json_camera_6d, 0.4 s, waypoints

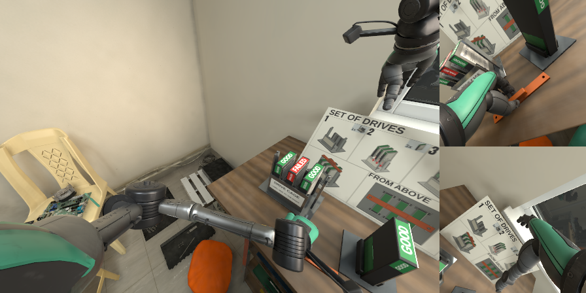R 439 -117 391, 17 90 41, 65 -41 64, 96, tips 15 -30 112, 21 124 112, 4 124 114, -13 125 110, -29 121 89. L 223 284 417, 7 80 60, -75 44 -49, 7, tips 16 -35 124, 18 -58 126, 4 -57 125, -12 -55 122, -28 -53 109. Base. Head 22 28. Camera 513, -6 -80 -60
{"right": {"position": [0.439, -0.117, 0.391], "rotation": [-0.741, -0.158, 0.652, 0.650, -0.409, 0.640], "gripper": 0.096, "thumb": [0.015, -0.030, 0.112], "index": [0.021, 0.124, 0.112], "middle": [0.004, 0.124, 0.114], "ring": [-0.013, 0.125, 0.110], "little": [-0.029, 0.121, 0.089]}, "left": {"position": [0.223, 0.284, 0.417], "rotation": [0.655, 0.417, -0.630, -0.752, 0.439, -0.492], "gripper": 0.007, "thumb": [0.016, -0.035, 0.124], "index": [0.018, -0.058, 0.126], "middle": [0.004, -0.057, 0.125], "ring": [-0.012, -0.055, 0.122], "little": [-0.028, -0.053, 0.109]}, "base": [0.000, 0.000, 0.000], "head": [0.384, 0.489]}

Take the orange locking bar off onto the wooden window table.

{"right": {"position": [0.439, -0.117, 0.391], "rotation": [-0.747, -0.161, 0.645, 0.644, -0.416, 0.642], "gripper": 0.096, "thumb": [0.015, -0.032, 0.112], "index": [0.021, 0.124, 0.112], "middle": [0.004, 0.124, 0.114], "ring": [-0.013, 0.125, 0.110], "little": [-0.029, 0.121, 0.089]}, "left": {"position": [0.222, 0.284, 0.418], "rotation": [0.656, 0.427, -0.623, -0.753, 0.432, -0.497], "gripper": 0.010, "thumb": [0.016, -0.034, 0.124], "index": [0.019, -0.060, 0.126], "middle": [0.004, -0.058, 0.125], "ring": [-0.012, -0.055, 0.122], "little": [-0.028, -0.056, 0.109]}, "base": [0.000, 0.000, 0.001], "head": [0.370, 0.480]}
